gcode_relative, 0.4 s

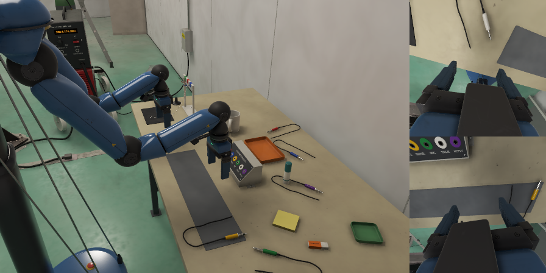R 586 -252 132, 0 1 -100, 0 -100 -1, 94. L 531 184 134, 0 1 -100, 0 -100 -1, 94. Base. Camera 110 -1139 850, 37 78 -50, 90 -43 0

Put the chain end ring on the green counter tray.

T1 G91 G1 X-0.2 Y0.0 Z0.3
T2 G91 G1 X0.2 Y0.3 Z-0.2
M100 (base) 48.4 92.2 1.0
